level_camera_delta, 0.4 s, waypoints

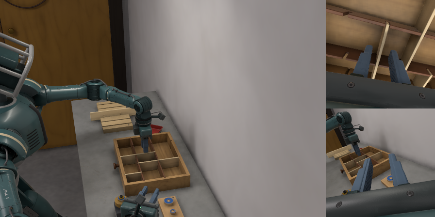R -48 888 1067, 32 0 95, 95 0 -32, 30. L -88 1007 1507, 1 100 1, 24 1 -97, 30. Base. Camera 1096, 0 48 88, 100 1 0

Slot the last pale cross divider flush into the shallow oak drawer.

R499501500500499500500 L480480550499457500500 B500500500
